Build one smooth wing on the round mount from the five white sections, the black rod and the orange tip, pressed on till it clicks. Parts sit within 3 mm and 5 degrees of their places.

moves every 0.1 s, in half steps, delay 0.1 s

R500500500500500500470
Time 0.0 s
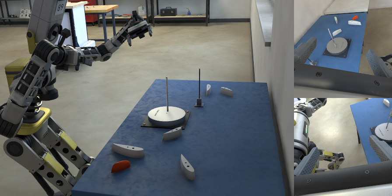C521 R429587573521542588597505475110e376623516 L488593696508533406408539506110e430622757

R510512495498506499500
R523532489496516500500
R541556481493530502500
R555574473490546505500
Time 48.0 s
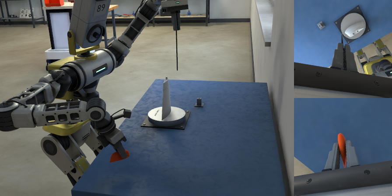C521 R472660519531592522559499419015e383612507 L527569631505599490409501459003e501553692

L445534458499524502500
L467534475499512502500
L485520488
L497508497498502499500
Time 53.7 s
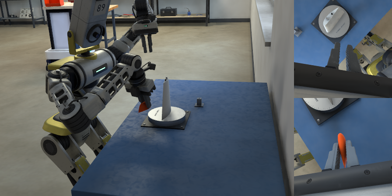C521 R497633577520592533586500449015e446616515 L499597641509594467403500474014e499573725

R544452606500476500500
R544452606501476498500
R544450606501478498500
R546450605501480498500
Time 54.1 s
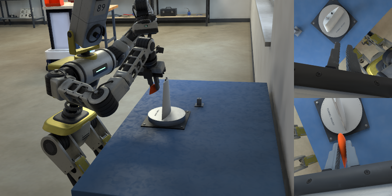C521 R507622600513593536594500465015e465607532 L499597641509594467403500474014e499572725

R545466602501482498500
R541490596501486498500
R535508579503490499500
R526516557503494499500
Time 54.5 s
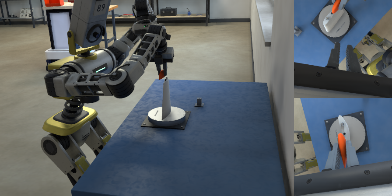C521 R515617621508593537597500477015e475601550 L499597641509594467403500474014e499572725

R517514530
R508506512
hold
hold
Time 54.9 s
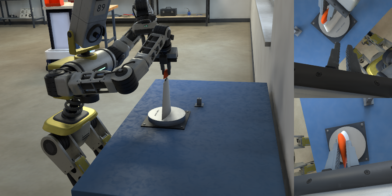C521 R518619627508592538598500479015e477601554 L499597640509594467403500474014e499572725

R500504500
R500508500498500499500
R500510500
R500510500
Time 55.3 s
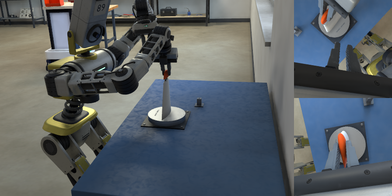C521 R518621627509593537598499479015e477601554 L499597640509594467403500474014e499572725

R500512500
R500518500
R501524498
R504520501
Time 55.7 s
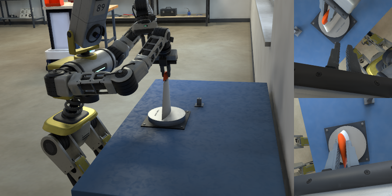C521 R518623627508592537598500479015e476603553 L498597640509594467403500474014e499572725

R504520501500500500500
R504522501
R504522501
R504520501
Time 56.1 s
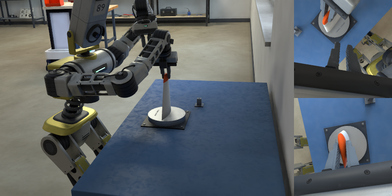C521 R518624627509592538598499479015e476604552 L498597640509594467403500474014e499572725

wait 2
R504510501
R504502501
R504498501
R504496501
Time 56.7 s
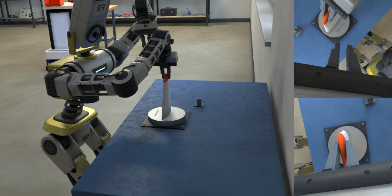C521 R518624627508592537598500479015e476604553 L498597640509594467403500474014e499573725

hold
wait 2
R502496501
R502496501500500500500
hold
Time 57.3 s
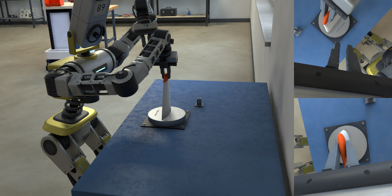C521 R518624627507593537598500479015e476603553 L499597640509594467403500474014e499572725

hold
hold
R502498501
R502500501501500498524
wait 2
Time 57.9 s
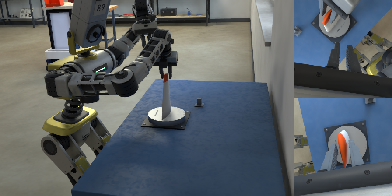C521 R518624627508592537598500479039e476604553 L499597640509594467403500474014e499572725

hold
R499498497
R497482490
R496460483
R494436470
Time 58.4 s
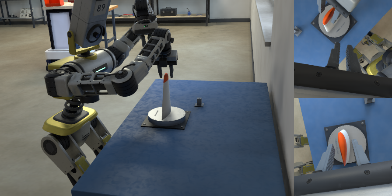C521 R518620625508592537598500479039e476601552 L499597640509594467403500474014e499572725

R490422458
R488420446e479448475
R488428440e473446469
R489446449e473452471
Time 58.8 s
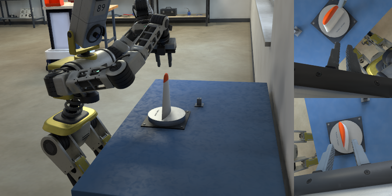C521 R515604614508592537598500479039e472591547 L499597641509594467403500474014e499573725

R492462463e478462479
R496480482e487478489
hold
hold
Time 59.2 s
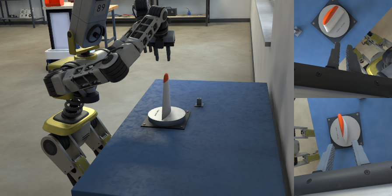C521 R514598609508593537598500479039e469586544 L499597640509594467403500474014e499572725

R500502500
hold
hold
hold
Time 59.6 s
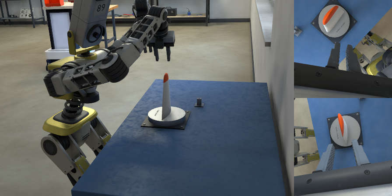C521 R514598609508593537598500479039e469586544 L499597640509594467403500474014e499572725

hold
hold
hold
hold
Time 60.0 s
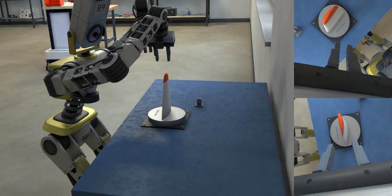C521 R514598609508593537598500479039e469586544 L499597640509594467403500474014e499572725

done
